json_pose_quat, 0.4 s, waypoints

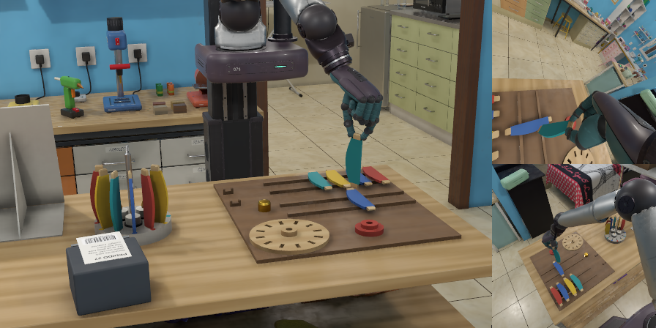R 664 117 183, -3 -10 -99, 70 71 -9, 5, tips 15 32 124, 16 59 125, 7 45 65, -10 42 58, -22 41 52. Base. Camera 1966 -396 561, -93 20 -30, 21 98 -3
{"arm": {"position": [0.664, 0.117, 0.183], "rotation": [0.007, 0.380, 0.924, -0.053], "gripper": 0.005, "thumb": [0.015, 0.032, 0.124], "index": [0.016, 0.059, 0.125], "middle": [0.007, 0.045, 0.065], "ring": [-0.010, 0.042, 0.058], "little": [-0.022, 0.041, 0.052]}, "base": [0.000, 0.000, 0.000]}

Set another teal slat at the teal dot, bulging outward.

{"arm": {"position": [0.654, 0.033, 0.190], "rotation": [-0.011, 0.619, 0.778, -0.105], "gripper": 0.000, "thumb": [0.016, 0.038, 0.122], "index": [0.017, 0.052, 0.123], "ring": [-0.011, 0.043, 0.058], "little": [-0.021, 0.041, 0.053]}}
